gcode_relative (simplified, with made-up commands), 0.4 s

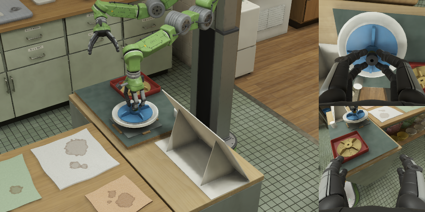R 516 -146 155, 36 72 -59, 88 -48 -5, 126, tips 18 -74 147, 18 74 147, -18 74 147, -18 -74 147. L 633 354 123, 0 1 -100, 2 -100 -1, 18, tips 19 17 147, 18 -17 146, -18 -17 147, -18 17 147. Base. Camera 1586 1968 1353, -47 -69 -55, -83 56 0

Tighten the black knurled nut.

T2 G91 G1 X-0.4 Y-0.1 Z-0.1 A-0.4 B-0.1 C44.0 S7.6
T2 M100 (thumb) -0.1 -6.4 0.1
T2 M100 (index) 0.0 5.5 0.1
T2 M100 (middle) 0.0 6.3 0.0
T2 M100 (ring) 0.0 -6.3 0.0
